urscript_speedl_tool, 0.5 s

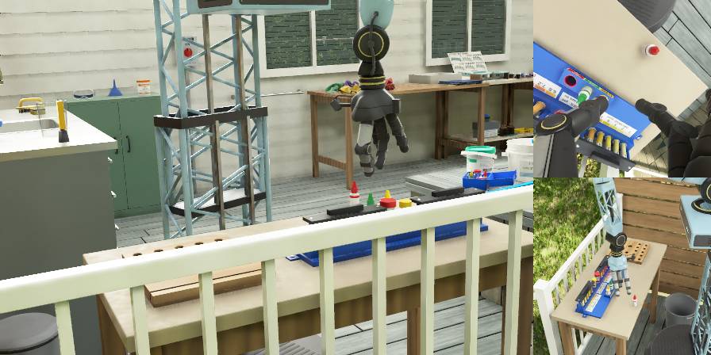R 240 288 1438, 3 100 6, 52 -6 85, 40, tips 0 -33 176, 30 120 161, 0 31 178, -30 122 159. Camera 432, -1 21 98, 100 5 0

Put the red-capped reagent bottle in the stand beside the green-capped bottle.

speedl(in_tool([0.135, 0.107, 0.074, 0.00, 0.00, 0.00]), a=5)
rq_move(186)
set_thumb([0.000, 0.000, 0.000])
set_index([0.000, 0.006, -0.004])
set_middle([0.000, 0.000, 0.000])
set_ring([0.000, 0.004, -0.001])
